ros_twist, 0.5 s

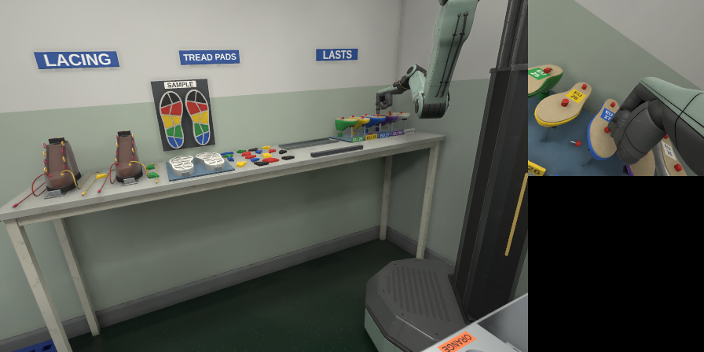R 281 -579 959, 26 -12 -96, 67 -69 27, 0, tips 27 53 96, 23 57 149, 8 52 90, -13 49 80. Base. Camera 292 1085 1111, 38 -87 -31, -92 -38 -7

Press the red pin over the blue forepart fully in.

twist: {linear: {x: 0.000, y: 0.002, z: -0.051}, angular: {x: 0.00, y: 0.00, z: 0.00}}
gripper: {position: 0.000}
thumb: {thumb_x: 0.000, thumb_y: 0.000, thumb_z: 0.000}
index: {index_x: 0.000, index_y: 0.000, index_z: 0.000}
middle: {middle_x: 0.000, middle_y: 0.000, middle_z: 0.000}
ring: {ring_x: 0.000, ring_y: 0.000, ring_z: 0.000}
cmd_vel: {linear: {x: 0.000, y: 0.000}, angular: {z: 0.000}}
